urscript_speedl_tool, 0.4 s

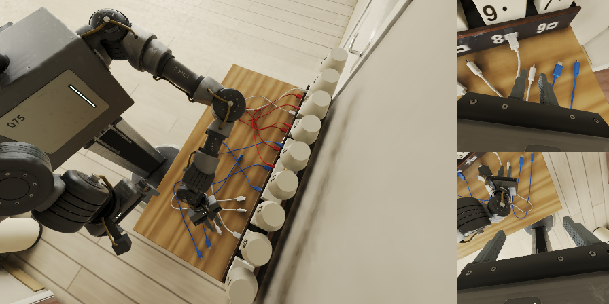R -253 518 37, 0 100 0, -67 0 -74, 110. L -87 831 2, 33 77 -55, -85 0 -52, 24. Camera 1728, -4 94 34, 100 4 0

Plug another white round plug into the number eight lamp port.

speedl(in_tool([0.000, 0.000, 0.000, 0.00, 0.00, 0.00]), a=5) # right
rq_move(0) # right
speedl(in_tool([-0.027, 0.000, 0.054, 0.00, 0.00, 0.00]), a=5) # left
rq_move(200) # left
